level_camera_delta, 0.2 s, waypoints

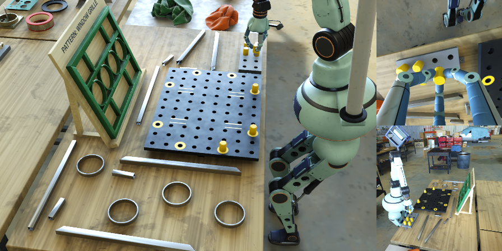R 290 996 1633, 0 100 0, -78 0 -63, 18, tips 0 -16 144, 14 9 144, -15 9 144. Base. Camera 1098, 0 67 75, 100 1 0

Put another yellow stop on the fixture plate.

R465491462500500500501t500526482i467481471m533480471
